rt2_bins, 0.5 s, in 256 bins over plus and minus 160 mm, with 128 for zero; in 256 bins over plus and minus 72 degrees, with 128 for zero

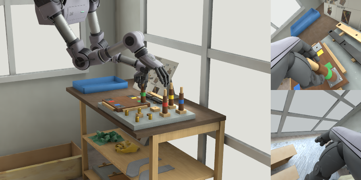R 586 -210 1235, 0 0 -100, 100 0 0, 96, tips 15 -12 123, 26 105 124, 5 106 125, -16 106 122, -40 102 103. L 276 497 1007, 0 0 -100, 73 -68 0, 34, tips 15 -22 124, 23 -72 126, 5 -71 126, -11 -40 66, -27 -37 60. Base. Camera 1164 -1990 1716, -34 90 -27, 94 35 0

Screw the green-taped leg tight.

0 128 128 128 128 128 128 0 128 128 128 128 128 128 128 128 128 128 128 128 128 128 128 128 128 128 128 128 127 189 128 123 128 127 133 128 128 133 128 128 128 128 128 128 128 128 128 128
